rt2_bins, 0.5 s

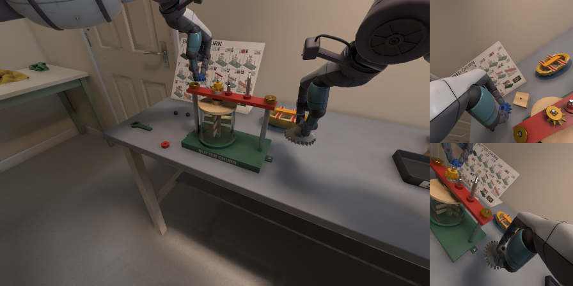R 696 9 146, 0 0 -100, 94 34 -1, 12, tips 22 35 153, 24 79 155, 9 56 78. L 762 348 216, 1 1 -100, -100 1 -1, 8, tips 21 -36 153, 24 -75 155, 9 -55 79. Base. Camera 261 39 372, 71 36 -61, 45 -89 0

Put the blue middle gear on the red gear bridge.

0 128 128 128 129 127 128 255 128 128 128 128 128 128 128 128 128 86 44 176 129 128 116 255 128 128 128 128 128 128 128 128 128 128 128 128
